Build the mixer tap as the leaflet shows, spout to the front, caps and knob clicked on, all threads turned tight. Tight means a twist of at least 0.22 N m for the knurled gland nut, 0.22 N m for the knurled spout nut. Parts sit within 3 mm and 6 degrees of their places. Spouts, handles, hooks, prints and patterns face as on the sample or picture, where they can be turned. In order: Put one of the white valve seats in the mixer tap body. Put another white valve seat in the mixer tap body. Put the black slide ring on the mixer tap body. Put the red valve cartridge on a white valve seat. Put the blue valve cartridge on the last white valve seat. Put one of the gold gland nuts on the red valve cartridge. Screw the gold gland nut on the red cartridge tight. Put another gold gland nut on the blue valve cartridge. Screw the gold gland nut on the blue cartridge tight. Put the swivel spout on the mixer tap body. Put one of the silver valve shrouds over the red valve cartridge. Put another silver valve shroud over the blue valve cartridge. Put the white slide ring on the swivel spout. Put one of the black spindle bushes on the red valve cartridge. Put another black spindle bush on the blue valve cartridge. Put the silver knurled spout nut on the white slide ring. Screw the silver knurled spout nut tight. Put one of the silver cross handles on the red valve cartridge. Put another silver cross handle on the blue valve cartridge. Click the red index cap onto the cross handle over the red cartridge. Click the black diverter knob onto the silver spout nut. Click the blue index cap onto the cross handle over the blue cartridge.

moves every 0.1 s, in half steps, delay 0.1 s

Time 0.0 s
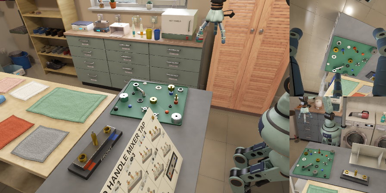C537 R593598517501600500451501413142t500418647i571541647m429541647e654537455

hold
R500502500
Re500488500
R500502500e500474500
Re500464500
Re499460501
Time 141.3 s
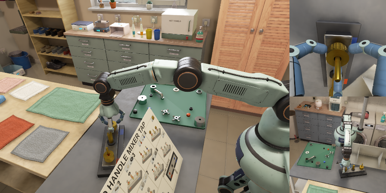C537 R454670420500600500592500460046t500469633i527515633m473515632e537592402

R500500500500508500500t500505500i495498500m504498500
R500500500500512500500t500501499i499499499m501499499
R500502500500524500500t500506497i493496496m507495496
R500502500500542500500t500511494i486492491m514491491
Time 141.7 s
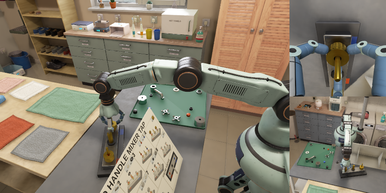C537 R454670420500600500588500453041t500472633i524514633m476515633e537592402

R500500500500574500500t500512494i484491490m516490490
R500500500500600500500t500509496i487493493m512492493
R500498500499612499500t500510496i487493493m513491493
R500498500499616499500t500511495i485492492m514490492
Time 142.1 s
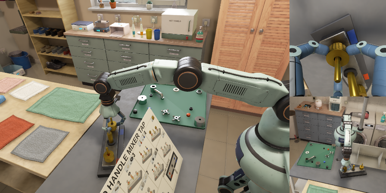C537 R454670420500600500546500411038t500473632i523513632m477514632e537592402

R500500500500616500500t500513494i483491490m516489490
R500500500500614500500t500513493i482491489m517489489
R501500501499614499500
R501500501499616499500
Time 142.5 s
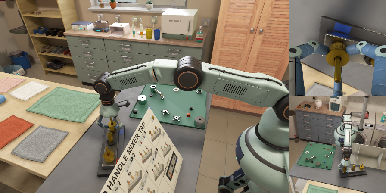C537 R454670420500600501471500404037t500473632i523513632m477514632e537591402

R500500500499614499500
R500500500500616500500
R500500503500614500500
R500500503499614499500
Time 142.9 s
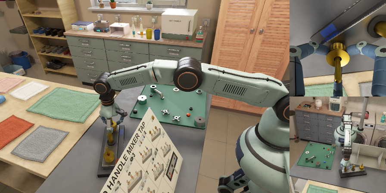C537 R454670420500600501408500461037t500473632i523513632m477514632e537591402

R500500503499614499500
R501500501500616500500
R501500501500614500500
R500500503499614501500
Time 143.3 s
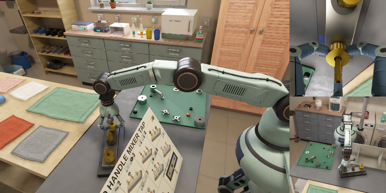C537 R454670420500600501416500554037t500473632i523513632m477514632e537592402

R500500503499616501500m516488489
R501500501499614499500
R501500501499616499500
R501500501500614500500
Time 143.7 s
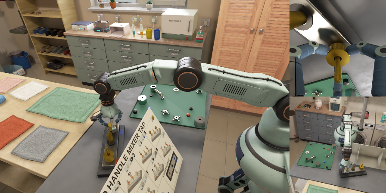C537 R454671420500600500477500597037t500473632i523513632m477514632e537592402

R501500501500614500500
R501500501500616500500
R501502501499614499500
R501502501499614499500
